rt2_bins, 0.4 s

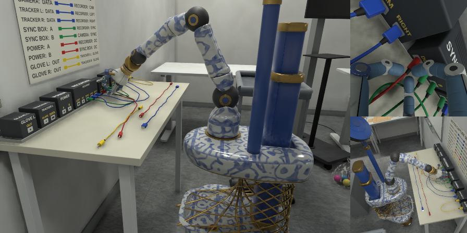R 644 -84 831, 70 -3 -71, 31 -89 34, 14, tips 0 -17 132, 12 7 131, -12 7 131. Base. Camera 74 1070 1156, 18 -92 -35, -98 -19 1

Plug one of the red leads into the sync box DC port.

0 128 128 128 128 128 128 174 128 125 127 130 128 128 122 131 128 128 128 128
